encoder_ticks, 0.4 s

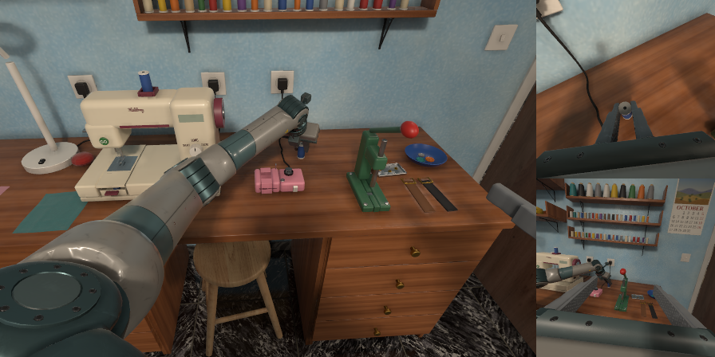R joints 39 19 -18 137 -131 69 14, 583 -18 324, 61 79 -7, 79 -62 -5, 128. L joints 57 41 -37 63 -145 68 29, 856 553 39, 58 23 -78, 37 -93 -1, 25. Torso joints 594. Camera 121 59 573, 59 53 -61, 66 -75 0
2488,2267,1840,3607,560,2832,2207,128,2701,2510,1625,2761,401,2827,2384,25,594

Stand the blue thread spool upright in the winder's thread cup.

2488,2267,1840,3608,560,2833,2208,128,2703,2538,1634,2832,404,2888,2416,0,594
